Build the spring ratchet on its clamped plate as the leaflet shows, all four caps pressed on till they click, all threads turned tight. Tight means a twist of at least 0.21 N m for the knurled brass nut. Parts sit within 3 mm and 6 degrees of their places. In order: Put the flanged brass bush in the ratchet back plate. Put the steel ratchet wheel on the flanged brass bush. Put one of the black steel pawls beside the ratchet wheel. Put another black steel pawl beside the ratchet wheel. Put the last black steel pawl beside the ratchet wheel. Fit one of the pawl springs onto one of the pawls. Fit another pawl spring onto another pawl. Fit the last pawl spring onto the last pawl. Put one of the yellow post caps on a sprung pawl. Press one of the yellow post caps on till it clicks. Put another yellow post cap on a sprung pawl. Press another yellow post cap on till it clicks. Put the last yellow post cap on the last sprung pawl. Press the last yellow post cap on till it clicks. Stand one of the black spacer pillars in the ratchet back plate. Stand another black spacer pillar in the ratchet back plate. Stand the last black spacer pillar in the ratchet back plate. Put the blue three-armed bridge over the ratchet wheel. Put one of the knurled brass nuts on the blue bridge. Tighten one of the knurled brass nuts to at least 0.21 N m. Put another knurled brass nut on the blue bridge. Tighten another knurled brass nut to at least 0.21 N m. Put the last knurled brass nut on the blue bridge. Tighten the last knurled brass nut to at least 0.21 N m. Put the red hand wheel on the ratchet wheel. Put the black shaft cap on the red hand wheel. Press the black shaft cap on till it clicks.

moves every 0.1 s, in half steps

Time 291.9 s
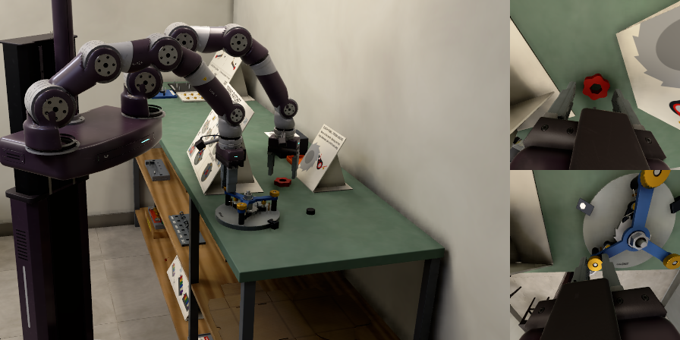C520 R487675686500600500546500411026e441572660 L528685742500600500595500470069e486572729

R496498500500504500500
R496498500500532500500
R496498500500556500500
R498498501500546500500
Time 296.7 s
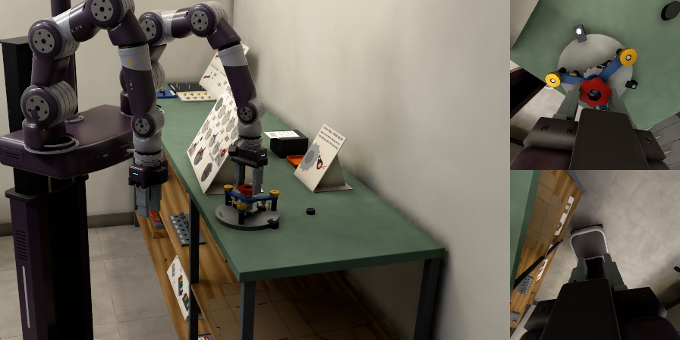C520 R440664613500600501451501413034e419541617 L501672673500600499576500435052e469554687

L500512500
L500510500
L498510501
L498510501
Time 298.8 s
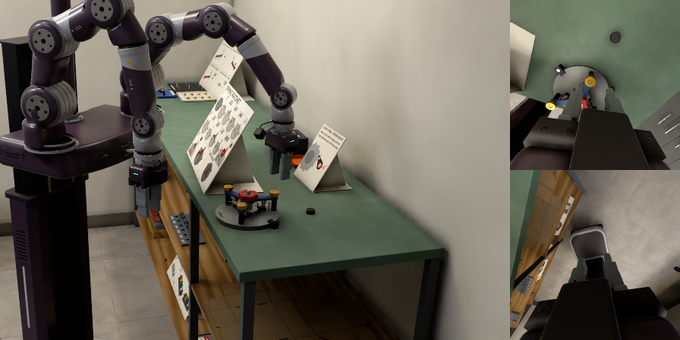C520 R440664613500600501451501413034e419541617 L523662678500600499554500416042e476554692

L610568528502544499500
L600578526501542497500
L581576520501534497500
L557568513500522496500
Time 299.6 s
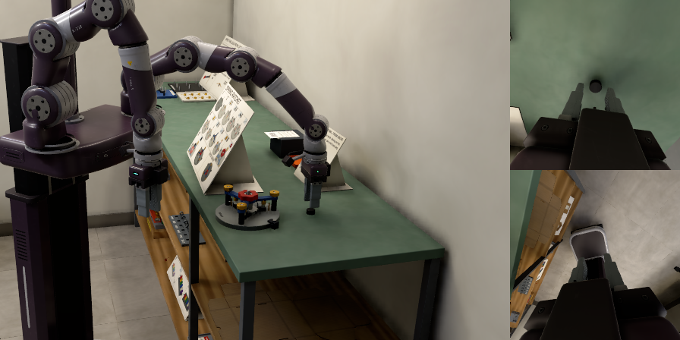C520 R440664613500600501451501413034e419540617 L548685684500600500523500403042e494584695

hold
hold
L497516499
L496530497
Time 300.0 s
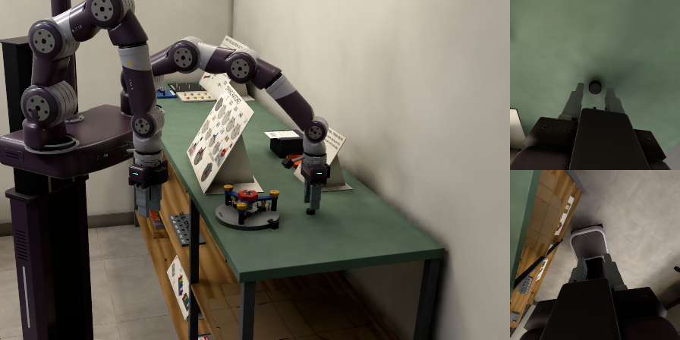C520 R440664613500600501451501413034e419540617 L548687684500600500523500403042e494585695

L496532497
L497522499500502500500
L497512499
L497502499500500500460
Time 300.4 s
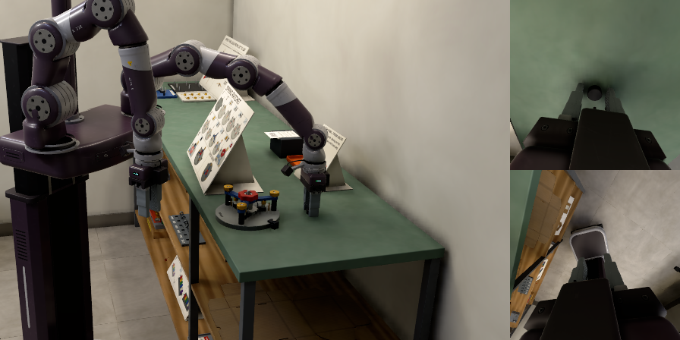C520 R441664613500600501451500413034e419540617 L547692684500600500522500402042e495589694

L498498501500500500460
L498498501500500500467
hold
L495492498
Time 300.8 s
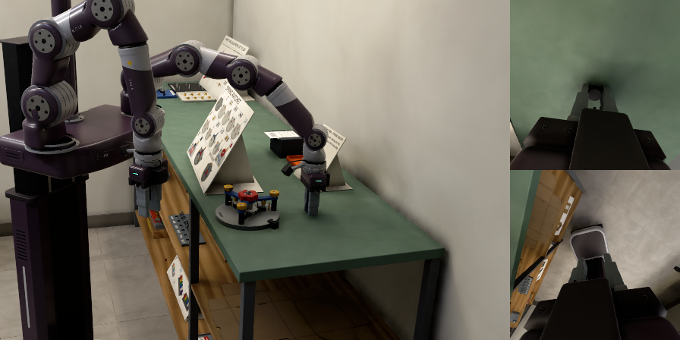C520 R440664613500600501451500413034e419540617 L548692684500600500522500403025e495590694

L485466497500504500500
L469438494500508500500
L438416485500516500500
L407410479500524500500
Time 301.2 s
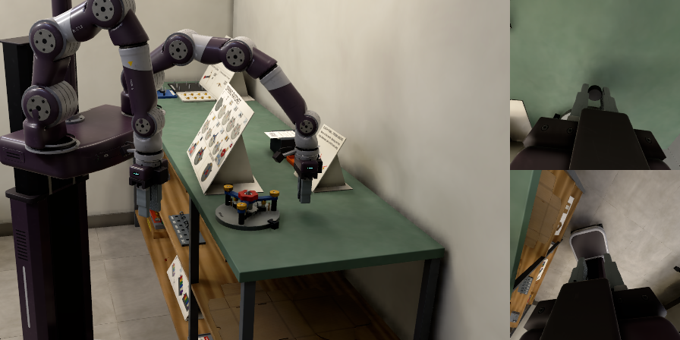C520 R441664613500600501451500413034e419540617 L539679682501600500514500401025e490577694

L388416476501528502500
L378428474501532502500
L372450473502534504500
L372472473502534504500
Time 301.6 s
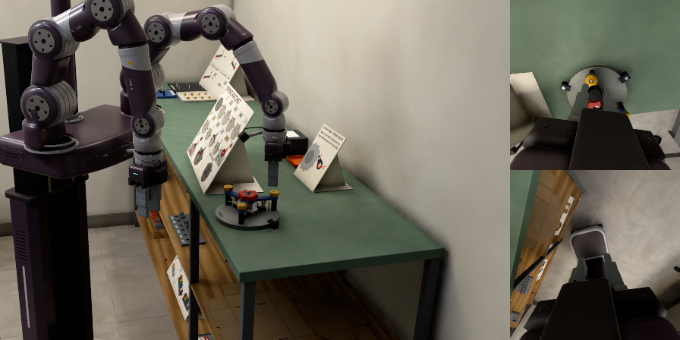C520 R440664613500600501451500413034e419541617 L515666676501600500492500400025e475555691

L390492477499530503500
L416506483499522503500
L454514490499512503500
L483516498
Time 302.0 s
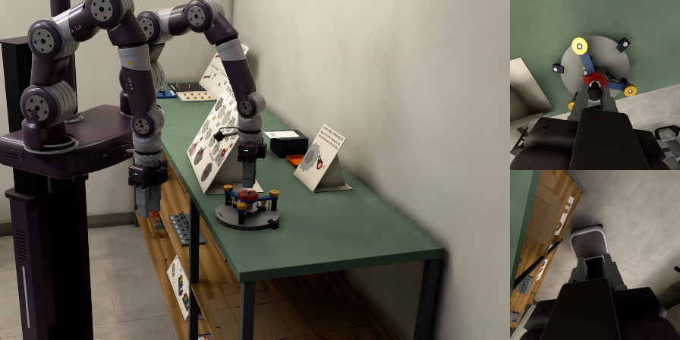C520 R440664613500600501451501413034e419541617 L501668673500600500479500402025e467550688

L496510502
hold
hold
hold
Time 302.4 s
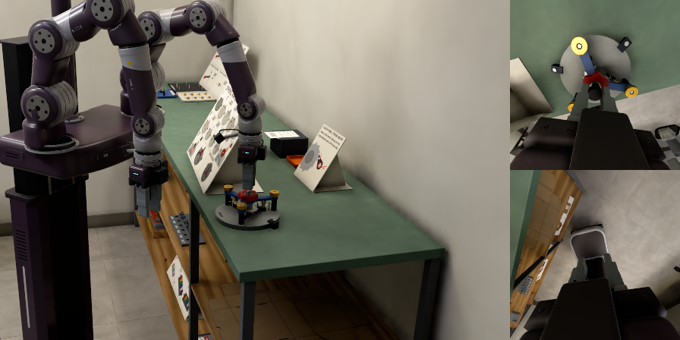C520 R440664613500600501451501413034e419541617 L501669673500600500479500402025e468551688

L497498499
hold
hold
hold
L498506501
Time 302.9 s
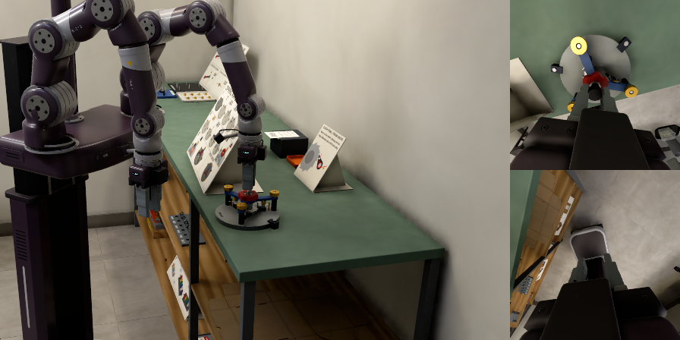C520 R440664613500600501451501413034e419541617 L501669673500600500479500402025e468551688

L498512501
L500516500
L500514500
L498516501
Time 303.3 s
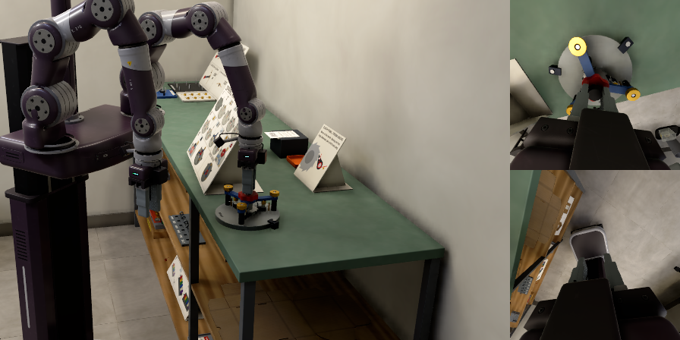C520 R440664613500600501451501413034e419541617 L501672673500600500479500402025e469554687

L498518501
hold
L498514501501502502500
hold
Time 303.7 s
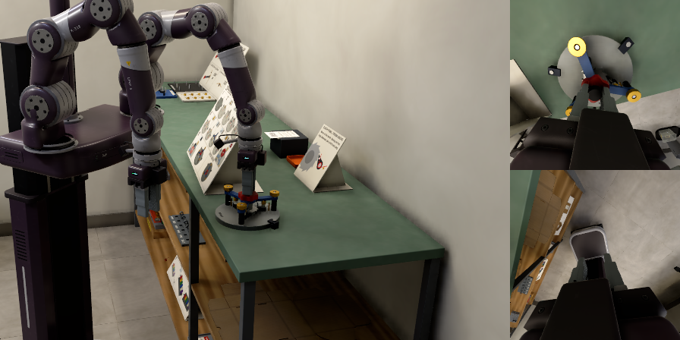C520 R440664613500600501451501413034e419541617 L501673673500600500478500402025e470554687

hold
L498506501500500500500
L498500501
L498498501500502500500
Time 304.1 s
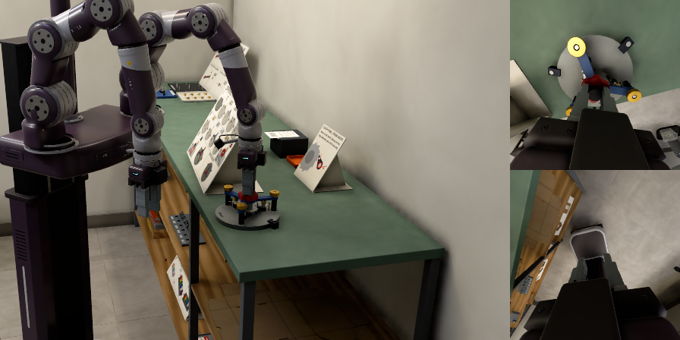C520 R440664613500600501451501413034e419541617 L501673673500600500478500402025e470554687

L498498501500502500510
L498498501500500500506
hold
hold
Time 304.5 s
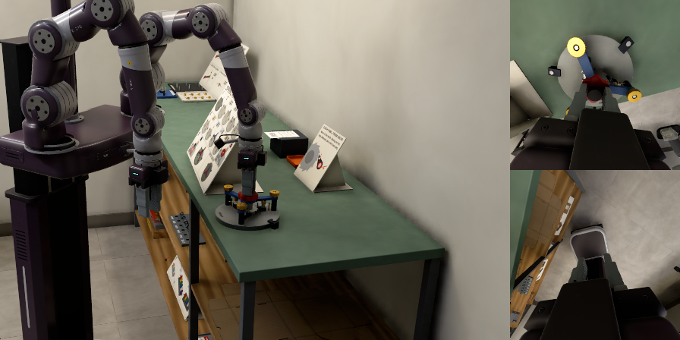C520 R440664613500600501451501413034e419541617 L501673673499600500477500403031e470554687

R498500501 L498496501
L498484501
L497472499
L497476499
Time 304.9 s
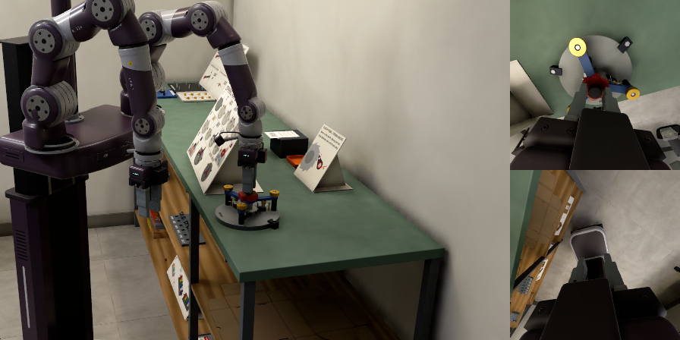C520 R441664613500600501451501413034e419541617 L501670673500600500478500403031e468552688

hold
hold
L498500501500500500469
hold
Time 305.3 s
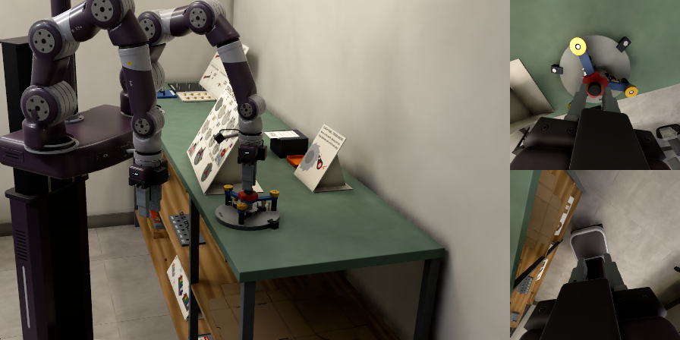C520 R441664613500600501451501413034e419541617 L501669673500600500478500403020e468551688

hold
hold
hold
L498506501
L498512501
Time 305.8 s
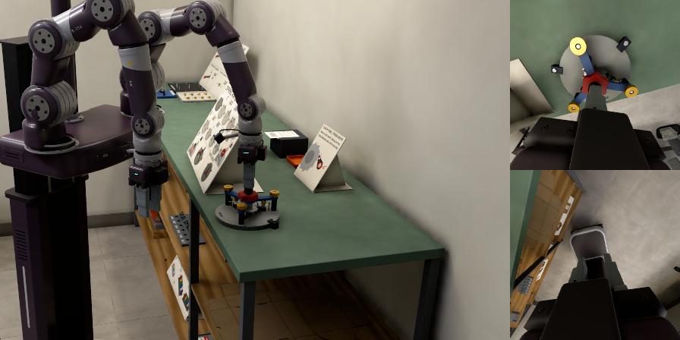C520 R440664613500600501451501413034e419541617 L501669673500600500478500403000e468552688

L498518501
L500520500
L500522500
L500520500
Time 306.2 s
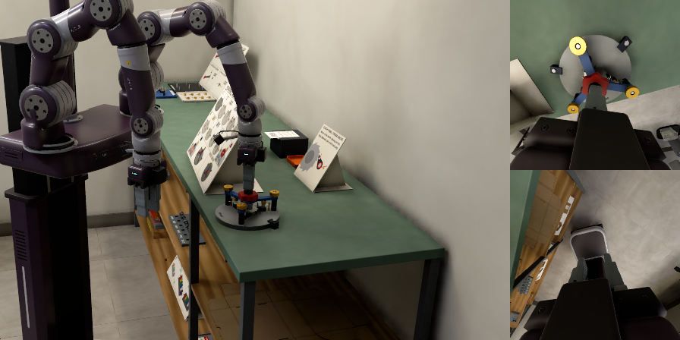C520 R440664613500600501451501413034e419541617 L501670673500600500478500403000e469553688

hold
hold
L498510501
L501498502500500500540
L515474508500498500540
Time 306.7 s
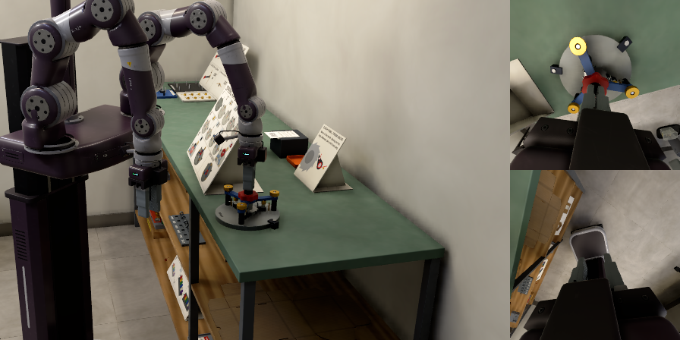C520 R441664613500600501451501413034e419541617 L501670673499600500478500403022e468552688

L534450518499492498540
L560432532499486498523
L575428548500478500500
L573434574500472500500
